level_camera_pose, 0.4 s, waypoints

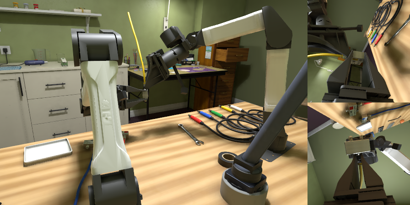R -20 181 744, -82 48 -31, 29 -13 -95, 11. L -31 202 707, 86 1 50, 8 99 -15, 27. Camera 363, 1 31 95, 100 -2 0
R495545436418548469529487405011 L492551427586501550508599485027

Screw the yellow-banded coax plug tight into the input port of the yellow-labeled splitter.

R494545435419556518472491404009 L491551427586501551508599485017
